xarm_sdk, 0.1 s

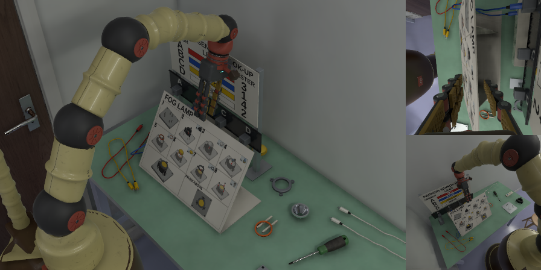R 615 136 300, -29 -2 -96, 95 4 -29, 40. Camera -228 -933 1496, 44 57 -69, 77 -64 -4
arm.set_servo_cartesian([614.8, 136.2, 299.6, -162.9, 0.2, 92.7])
arm.set_gripper_position(260)

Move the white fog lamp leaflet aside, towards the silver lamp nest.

arm.set_servo_cartesian([612.6, 136.0, 292.9, -162.9, 0.2, 92.7])
